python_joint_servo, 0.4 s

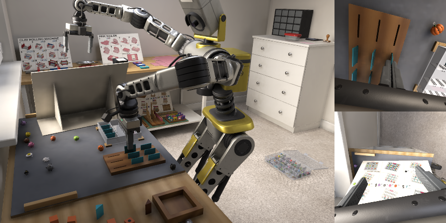R joints 125 29 -125 46 -59 92 73, 587 -318 317, 15 0 -99, -88 -45 -13, 110. L joints 107 48 -123 111 94 -68 70, 410 211 51, 0 0 -100, 18 -98 0, 1. Torso joints 361. Base. Camera 501 1127 551, -23 -90 -37, -97 24 1
right.servo_j([2.188, 0.501, -2.187, 0.795, -1.025, 1.607, 1.282])
right.gripper.move(0.110)
left.servo_j([1.872, 0.831, -2.139, 1.938, 1.646, -1.181, 1.217])
left.gripper.move(0.001)
torso.move(0.361)
base.move(0.000, 0.000, 0.000)

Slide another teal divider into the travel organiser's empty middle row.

right.servo_j([2.186, 0.500, -2.187, 0.792, -1.024, 1.607, 1.280])
left.servo_j([1.920, 0.802, -2.082, 1.941, 1.713, -1.250, 1.238])
left.gripper.move(0.000)
